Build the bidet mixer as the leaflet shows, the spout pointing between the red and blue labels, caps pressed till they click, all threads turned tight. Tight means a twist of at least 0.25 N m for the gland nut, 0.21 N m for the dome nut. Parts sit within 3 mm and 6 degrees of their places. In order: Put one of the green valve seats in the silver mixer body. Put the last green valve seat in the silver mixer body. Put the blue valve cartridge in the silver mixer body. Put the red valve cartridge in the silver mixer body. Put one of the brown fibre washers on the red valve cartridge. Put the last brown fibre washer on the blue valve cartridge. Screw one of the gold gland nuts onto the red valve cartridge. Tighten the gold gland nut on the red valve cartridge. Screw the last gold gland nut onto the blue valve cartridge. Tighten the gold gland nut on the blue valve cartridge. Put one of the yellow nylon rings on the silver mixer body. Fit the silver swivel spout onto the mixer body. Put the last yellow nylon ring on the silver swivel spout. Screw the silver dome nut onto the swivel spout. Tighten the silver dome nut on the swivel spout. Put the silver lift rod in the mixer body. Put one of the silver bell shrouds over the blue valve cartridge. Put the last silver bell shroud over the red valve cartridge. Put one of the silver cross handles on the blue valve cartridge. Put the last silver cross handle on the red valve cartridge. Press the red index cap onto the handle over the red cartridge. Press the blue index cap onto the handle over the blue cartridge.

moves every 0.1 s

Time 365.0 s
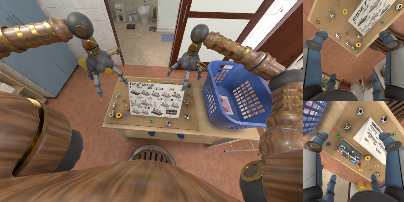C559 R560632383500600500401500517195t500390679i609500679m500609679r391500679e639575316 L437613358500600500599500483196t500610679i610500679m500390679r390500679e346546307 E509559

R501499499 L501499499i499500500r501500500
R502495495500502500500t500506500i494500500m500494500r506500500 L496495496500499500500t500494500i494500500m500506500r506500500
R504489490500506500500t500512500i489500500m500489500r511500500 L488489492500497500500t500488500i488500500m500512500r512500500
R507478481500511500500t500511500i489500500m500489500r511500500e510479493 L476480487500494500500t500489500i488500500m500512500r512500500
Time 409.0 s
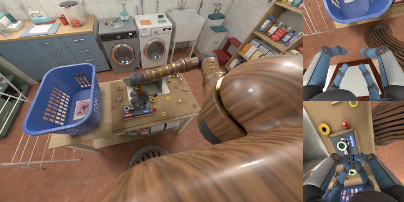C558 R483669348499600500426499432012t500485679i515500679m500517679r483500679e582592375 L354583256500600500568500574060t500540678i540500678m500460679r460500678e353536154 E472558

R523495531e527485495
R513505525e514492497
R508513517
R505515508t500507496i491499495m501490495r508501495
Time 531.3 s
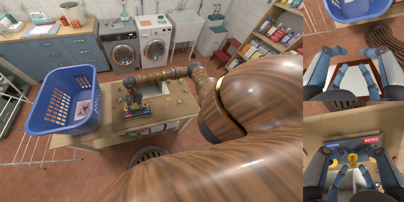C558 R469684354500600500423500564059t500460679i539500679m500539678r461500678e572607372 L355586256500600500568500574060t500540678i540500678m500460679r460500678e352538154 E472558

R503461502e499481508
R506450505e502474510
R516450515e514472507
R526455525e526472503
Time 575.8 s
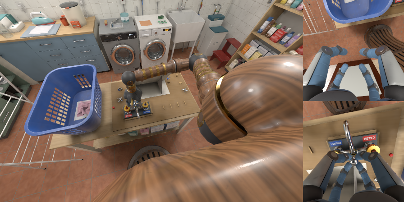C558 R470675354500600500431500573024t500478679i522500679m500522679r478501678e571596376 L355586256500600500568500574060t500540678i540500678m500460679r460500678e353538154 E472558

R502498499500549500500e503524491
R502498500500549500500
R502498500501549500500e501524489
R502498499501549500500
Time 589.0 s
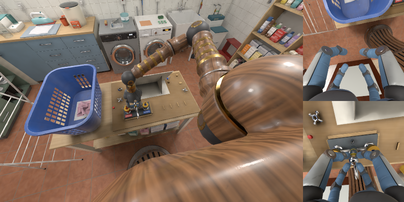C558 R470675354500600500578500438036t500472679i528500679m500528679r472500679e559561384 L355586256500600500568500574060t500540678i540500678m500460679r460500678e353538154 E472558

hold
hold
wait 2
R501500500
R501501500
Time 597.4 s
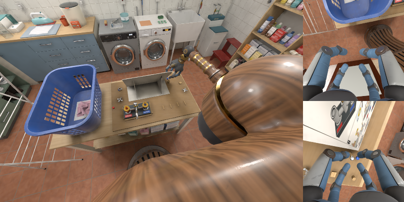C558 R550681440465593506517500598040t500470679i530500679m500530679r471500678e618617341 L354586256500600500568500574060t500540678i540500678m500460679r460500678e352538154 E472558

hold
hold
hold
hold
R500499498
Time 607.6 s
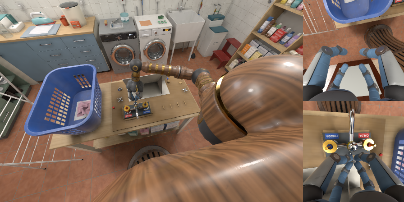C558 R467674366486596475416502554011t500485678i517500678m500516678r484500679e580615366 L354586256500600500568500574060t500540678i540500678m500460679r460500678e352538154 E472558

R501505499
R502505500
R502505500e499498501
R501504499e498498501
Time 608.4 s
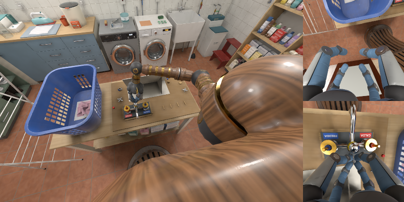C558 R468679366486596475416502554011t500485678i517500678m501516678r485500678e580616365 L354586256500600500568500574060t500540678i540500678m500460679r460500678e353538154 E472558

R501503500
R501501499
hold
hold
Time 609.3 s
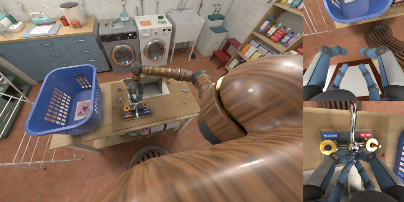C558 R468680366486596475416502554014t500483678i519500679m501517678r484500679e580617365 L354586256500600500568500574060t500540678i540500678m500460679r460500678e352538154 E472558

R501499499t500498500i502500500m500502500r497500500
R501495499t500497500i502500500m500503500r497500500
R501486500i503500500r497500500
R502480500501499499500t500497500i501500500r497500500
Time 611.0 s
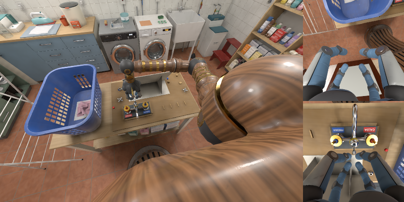C558 R468665366500600500416500554028t500476680i524500680m500524680r475500680e571602374 L355586256500600500568500574060t500540678i540500678m500460679r460500678e353537154 E472558

Rt500434505i591500498m500569504r410500498
Rt500433498i597500479m500574496r403500480
Rt500451491m500552491
Ri532500483m500527493r467500482
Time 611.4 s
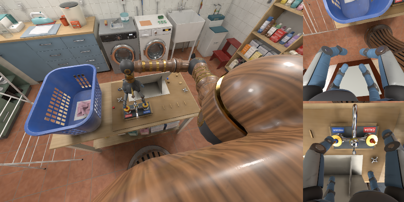C558 R468665366500600500416500554180t500400683i626500672m500600682r373500672e572602374 L355586256500600500568500574060t500540678i540500678m500460679r460500678e353538154 E472558

Ri516500489r488500491
Rt500497499i512500490r492500494
Ri507500494r493500494
R501499498t500507500i505500496m500497500r493500493
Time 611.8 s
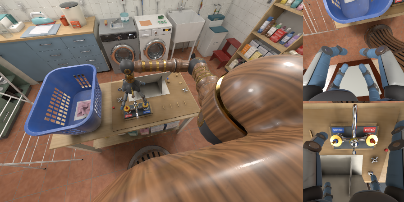C558 R468665366500600500416500554195t500390679i642500661m500610679r359500662e572602374 L355586256500600500568500574060t500540678i540500678m500460679r460500678e353538154 E472558

R499496492t500514500m500491500
R497493485m500489500r497500497
R494487478t500509499m500490499
R492479476500501500500t500505500m500490499
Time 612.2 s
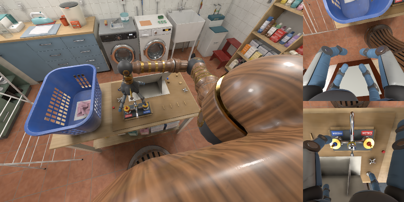C558 R466661360500600500416500554174t500404679i646500658m500598679r354500657e568602375 L355586256500600500568500574060t500540678i540500678m500460679r460500678e353537154 E472558

R492464487500503500500t500504500m500489499e483484508
R495451501500504500500t500505500m500488500e487473511
R498445510499504500500t500506500m500487500
R499445516499504500500t500507500m500487500
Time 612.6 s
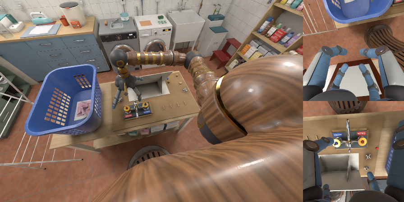C558 R463642358500600500419500558153t500411679i646500658m500584679r354500657e563592379 L355586256500600500568500574060t500540678i540500678m500460679r460500678e353538154 E472558

R499447522499504500500t500507500m500488500
R499451529500505499500t500508500m500488500e494468508
R499463539500505499500t500508500m500488500e497472506
R498477549500504500500t500508500m500488500e500476504
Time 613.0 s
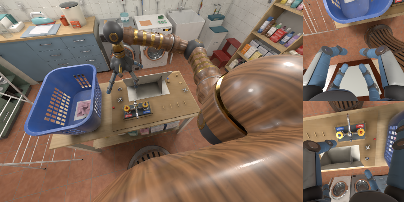C558 R462621371501600499423501564129t500420679i646500658m500570679r354500657e561579382 L355586256500600500568500574060t500540678i540500678m500460679r460500678e353537154 E472558

R497494554500504500500t500508500m500488500e504465504
R498508555500505500500t500508500m500488500e504463503
R498518554500505501500t500510500m500488500e500484501
R498525553501504501500t500512500m500488500e495505500
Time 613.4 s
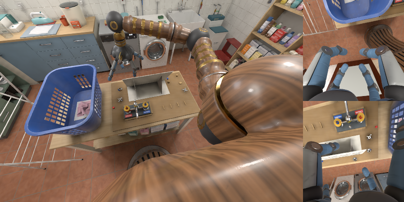C558 R460623395501600498428502569105t500431679i646500658m500556679r354500657e562568383 L355586256500600500568500574060t500540678i540500678m500460679r460500678e353538153 E472558

R498530551501504501500t500512500m500488498e490512500
R498531549501505501500t500512500m500488493e487512500
R498533547502505500500t500512500m500489489e483512500
R498535545502504500500t500512499m500494493
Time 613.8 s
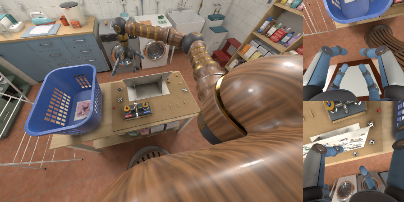C558 R458637417501600497433503574074t500446679i646500658m500540672r354500657e556573383 L355586256500600500568500574060t500540678i540500678m500460679r460500678e353538153 E472558

R498539542502504501500t500512494m500497494
R499543539502505501500t500512490m500499498
R500547533501505500500t500507492
R500551528501504500500t500505494
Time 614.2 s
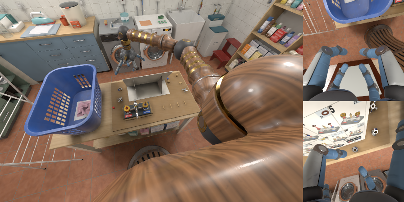C558 R457655435501600496438503578056t500461670i646500658m500537667r354500657e546581382 L355586256500600500568500574060t500540678i540500678m500460679r460500678e353538153 E472558

R500554522502504501500t500501500i499500501m500497498r501500501
R501556517502504500500t500503500i495500504m500493497r504500504
R501557512502503500500t500501499i500501500m500501500r499500500
R501557508i501500499m500502501r499500499e476524489
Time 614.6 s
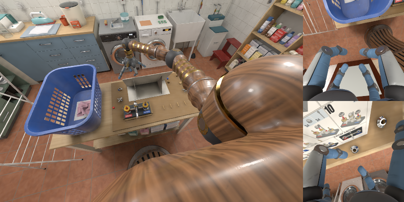C558 R456680443500600497442503582049t500464669i643500660m500533665r356500659e535593378 L355586255500600500568500574060t500540678i540500678m500460679r460500678e353538153 E472558

R502552505e477520489
R502544502e479519489
R501533499e482515491
R502521499
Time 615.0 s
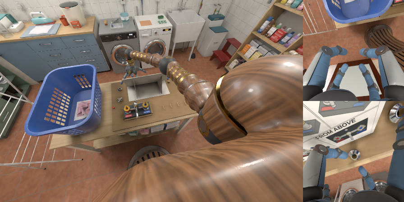C558 R456699444500600497442502582052t500464667i646500658m500536667r354500657e527601374 L355586255500600500568500574060t500540678i540500678m500460679r460500678e353538153 E472558

R502509499
hold
hold
hold
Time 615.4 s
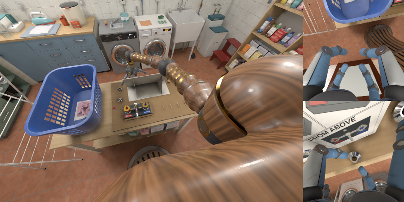C558 R456702445500600498442502582052t500464667i646500658m500536667r354500657e527602374 L355586256500600500568500574060t500540678i540500678m500460679r460500678e353538153 E472558

R499500499
R497501498
R498507498
R501512498
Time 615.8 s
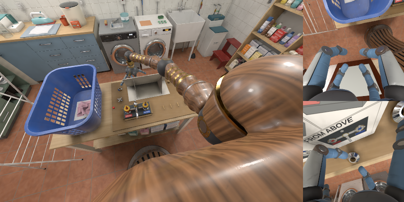C558 R455704444500600498442502582052t500464667i646500658m500536667r354500657e524602373 L355586256500600500568500574060t500540678i540500678m500460679r460500678e353538153 E472558

R502512498
R502510499
hold
R501501499
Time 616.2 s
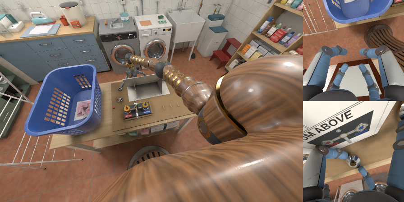C558 R455708444500600498442502582052t500464667i646500658m500536667r354500657e521604371 L355586256500600500568500574060t500540678i540500678m500460679r460500678e353538153 E472558

hold
hold
Rt500501497m500498496
Rt500505495m500495496
Rt500504496
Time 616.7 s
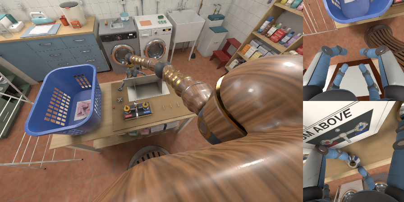C558 R455708444500600498442502582047t500467664i646500658m500533663r354500657e521604371 L355586256500600500568500574060t500540678i540500678m500460679r460500678e353538153 E472558

Rm500495499
Rt500501500m500495500
Rt500501500m500495500
Rt500502500m500495500
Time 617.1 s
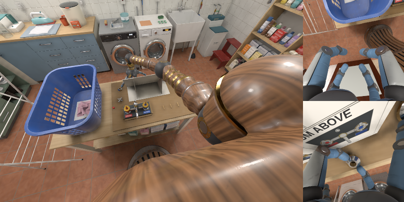C558 R455708444500600498442502582040t500468663i646500658m500528663r354500657e521604371 L355586256500600500568500574060t500540678i540500678m500460679r460500678e353538153 E472558

Rt500502500m500495500
Rt500498500m500499499
Rt500501498i496500503m500496497r504500504
Ri493500506m500495496r506500506
Rt500504498i492500506m500494497r508500506
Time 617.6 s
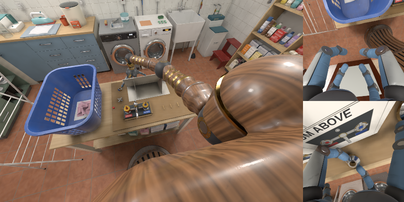C558 R455708444500600498442502582038t500468663i641500662m500526662r358500661e521604371 L355586256500600500568500574060t500540678i540500678m500460679r460500678e353538153 E472558

Ri492500506r508500506
R502497498i492500506r508500506
R501495499i492500505r508500505
R499488499i492500505m501494497r508500505
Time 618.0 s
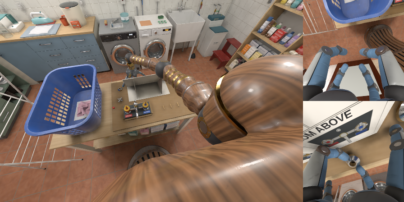C558 R455707444500600498442502582038t500468663i631500669m500526663r368500668e522604372 L355586256500600500568500574060t500540678i540500678m500460679r460500678e353538153 E472558

R494479497i492500505r508500505
R485466495i492500505r508500505
R476456493i491500505r508500505e488478505
R470451492i491500504r509500504e481474503
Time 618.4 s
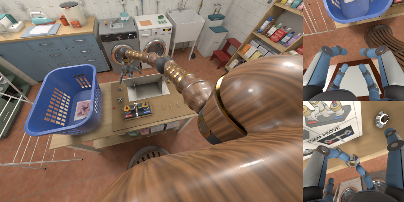C558 R446691443500600499442501582038t500468663i621500674m500526663r377500674e523598374 L355586255500600500568500574060t500540678i540500678m500460679r460500678e353537153 E472558

R469449491e478474502
R472447488499497500500i496500502r505500502e482475501
R477446486499493500500e487475502
R484445480500486500500e501475505
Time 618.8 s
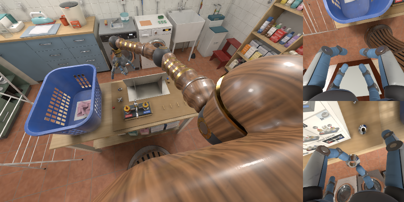C558 R434667437500600498436501577038t500468663i616500677m500526663r383500676e518586376 L355586256500600500568500574060t500540678i540500678m500460679r460500678e353537153 E472558

R493445475500480500500e510477508
R504447471499477500500e519479509
R511450467498476500500e527480508
R518453465499476500500e531482508
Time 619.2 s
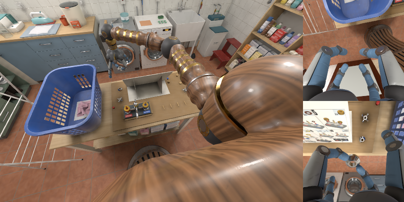C558 R435647425501600499416501554038t500468663i616500677m500526663r384500676e529576381 L355586256500600500568500574060t500540678i540500678m500460679r460500678e353537153 E472558

R523456463499476500500e532484507
R527460461498476500500e533487505
R530464459498476499500e533487503
R532470456498476499500e532489502
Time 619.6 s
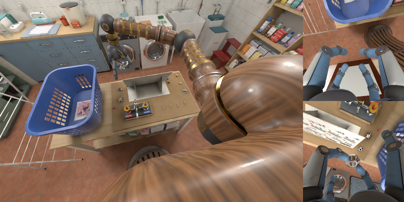C558 R447628406501600500401501514038t500468663i616500677m500526663r384500676e546570384 L355587256500600500568500574060t500540678i540500678m500460679r460500678e353538153 E472558

R533477454498476499500e531493501
R535486452498476499500e533499499
R535493451498475500500e533485498
R535505451498475500500e532486497
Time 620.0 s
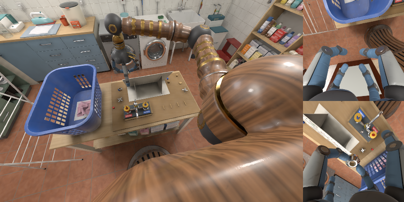C558 R461622384501600501403501476038t500468663i616500677m500526663r384500677e562564383 L355586256500600500568500574060t500540678i540500678m500460679r460500678e353537153 E472558

R536516451498476499500e530505495
R534523453498476499500e528516495
R533528457499476500500e525520493
R532537461499476499500e525524493
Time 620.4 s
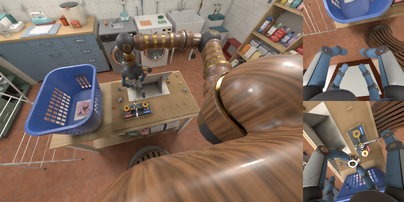C558 R476634364502600501418502442038t500468663i616500677m500526663r384500677e576570381 L355586256500600500568500574060t500540678i540500678m500460679r460500678e353538154 E472558

R530540466498477499500e523523492
R526548476498481500500e521528490
R521550488499487500500e519527490
R516547498500493500500e514524491
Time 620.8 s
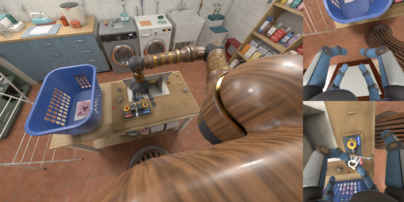C558 R486655356502600500436502423038t500468663i616500677m500526663r384500677e586580377 L354586256500600500568500574060t500540678i540500678m500460679r460500678e352538154 E472558

R510540504500498500500e509519493
R507531505
R506524504
R504518502
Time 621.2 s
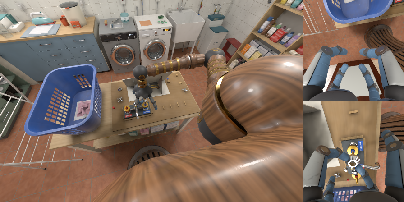C558 R488669358502600500436501423038t500468663i616500677m500526663r384500677e589588373 L354586256500600500568500574060t500540678i540500678m500460679r460500678e352538154 E472558

R503514501
R502510500
R501507499
hold
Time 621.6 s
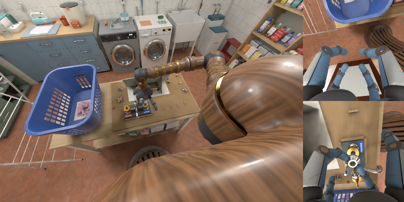C558 R488673358502600500436502423038t500468663i616500677m500526663r384500677e590590373 L354586256500600500568500574060t500540678i540500678m500460679r460500678e352538154 E472558

hold
hold
R502501499
R502504499
R501509499
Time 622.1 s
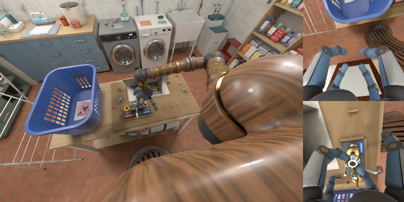C558 R489674358502600500436502423038t500468663i616500677m500526663r384500677e590591372 L354586256500600500568500574060t500540678i540500678m500460679r460500678e352538154 E472558

R501514500
R501517500
R502517500
R501513499
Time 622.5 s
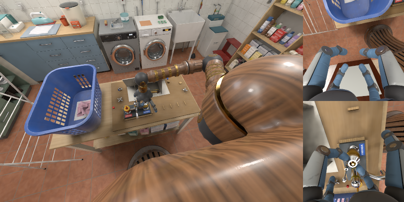C558 R489680358502600500436502423038t500468663i616500677m500526663r384500677e589595371 L354586256500600500568500574060t500540678i540500678m500460679r460500678e352538154 E472558

R501508499
R501506499
R501507500
R501506500
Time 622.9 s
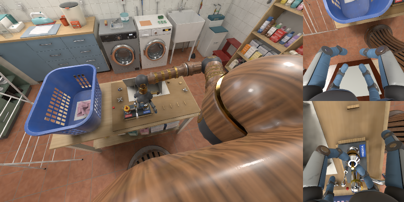C558 R488685358502600500436502423038t500468663i616500677m500526663r384500677e589597371 L354586256500600500568500574060t500540678i540500678m500460679r460500678e352538154 E472558

R502504500
R502502499
hold
Rt500504498m502493497r501500501
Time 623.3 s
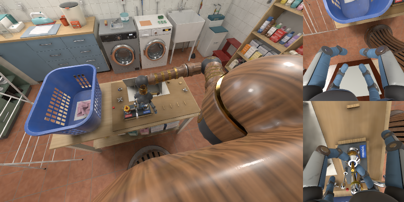C558 R489686358502600500436502423038t500468663i616500677m500526663r384500677e589598371 L354586256500600500568500574060t500540678i540500678m500460679r460500678e352538154 E472558

R501500500
hold
hold
Rt500502499m501497498
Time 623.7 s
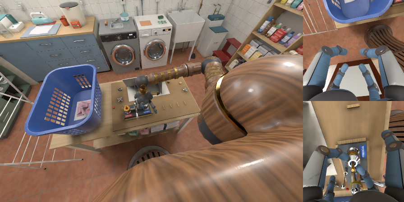C558 R488686358502600500436502423038t500468663i616500677m500525663r385500677e589598371 L354586256500600500568500574060t500540678i540500678m500460679r460500678e352538154 E472558

R501501499t500500499m499500500
Rt500499500m500501500
Rt500498500m500502500
R502498500t500497501m500503500r499500500
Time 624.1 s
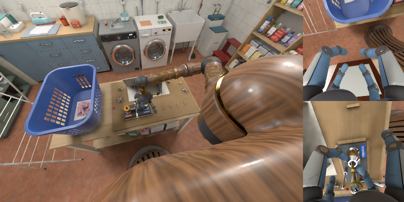C558 R488687358502600500436502423039t500467663i616500677m500526663r385500677e589598371 L354586256500600500568500574060t500540678i540500678m500460679r460500678e352538154 E472558

R502494500t500497502m500504500
R501485500t500495507i512500494m500510504r487500493
R500475500t500498503i519500489r484500491
R497465499500502500500t500500501i523500486r483500490e496483507
